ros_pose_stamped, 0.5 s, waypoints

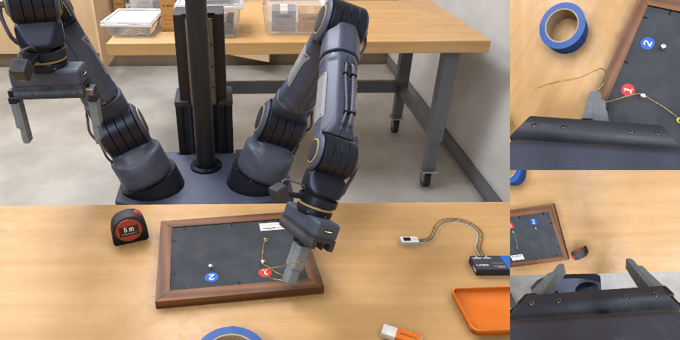R 422 -220 273, 0 0 -100, 0 -100 0, 110. L 557 166 45, 33 -34 -88, -91 -37 -20, 0. Camera 1224 63 651, -86 5 -50, 6 100 -1
right_pose: {position: {x: 0.4218, y: -0.2203, z: 0.2732}, orientation: {x: -1.000, y: 0.000, z: 0.001, w: 0.000}}
right_gripper: {position: 0.1100}
left_pose: {position: {x: 0.5567, y: 0.1657, z: 0.0452}, orientation: {x: 0.791, y: -0.560, z: 0.242, w: 0.044}}
left_gripper: {position: 0.0000}

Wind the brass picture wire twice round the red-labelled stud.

right_pose: {position: {x: 0.4216, y: -0.2201, z: 0.2734}, orientation: {x: -1.000, y: 0.000, z: 0.001, w: 0.000}}
left_pose: {position: {x: 0.4441, y: 0.1916, z: 0.0443}, orientation: {x: 0.791, y: -0.560, z: 0.241, w: 0.043}}
